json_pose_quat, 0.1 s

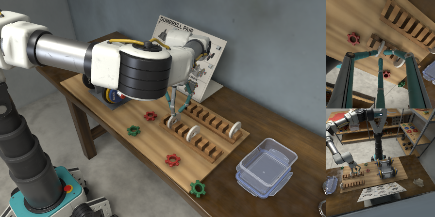R 502 -375 114, 0 0 -100, -1 -100 0, 21, tips 0 -17 200, 15 8 199, -15 9 199. Base. Camera -70 -881 797, 53 53 -66, 71 -71 0
{"arm": {"position": [0.502, -0.375, 0.114], "rotation": [0.001, 1.000, -0.004, 0.001], "gripper": 0.021, "thumb": [0.000, -0.017, 0.200], "index": [0.015, 0.008, 0.199], "middle": [-0.015, 0.009, 0.199]}, "base": [0.000, 0.000, 0.000]}

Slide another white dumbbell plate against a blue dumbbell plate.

{"arm": {"position": [0.501, -0.375, 0.110], "index": [0.014, 0.008, 0.200], "middle": [-0.015, 0.009, 0.200]}}
